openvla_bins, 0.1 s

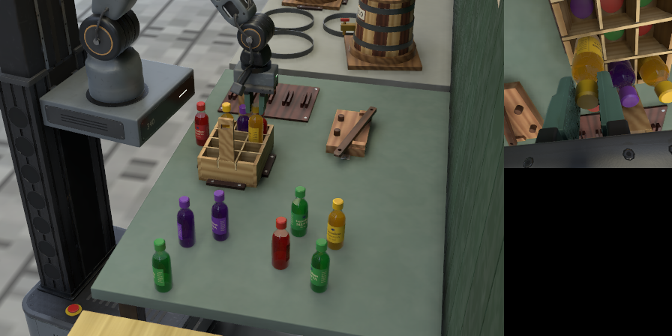R 10 -148 1711, 0 83 56, -97 -13 20, 20. Base. Camera 993, -1 -83 -56

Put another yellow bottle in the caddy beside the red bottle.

128 134 132 128 128 128 83 128 128 128
